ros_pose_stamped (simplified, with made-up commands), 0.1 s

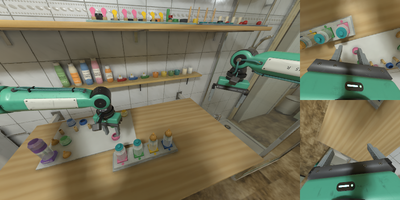R 581 -363 1168, 0 0 -100, 47 88 0, 110. L 468 199 1044, 0 0 -100, 12 99 0, 49. Base. Camera 144 2 1460, 83 2 -55, 3 -100 0
right_pose: {position: {x: 0.5806, y: -0.3633, z: 1.1680}, orientation: {x: -0.242, y: -0.970, z: -0.001, w: 0.001}}
right_gripper: {position: 0.1100}
left_pose: {position: {x: 0.4684, y: 0.1989, z: 1.0442}, orientation: {x: -0.060, y: -0.998, z: 0.002, w: 0.000}}
left_gripper: {position: 0.0488}
base: {forward: 0.0000, left: 0.0000, turn_left: 0.000}

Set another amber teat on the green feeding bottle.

right_pose: {position: {x: 0.5806, y: -0.3631, z: 1.1679}, orientation: {x: -0.242, y: -0.970, z: 0.000, w: 0.001}}
left_pose: {position: {x: 0.4641, y: 0.2485, z: 1.0254}, orientation: {x: -0.108, y: -0.994, z: -0.002, w: 0.001}}
base: {forward: 0.0002, left: 0.0000, turn_left: 0.000}
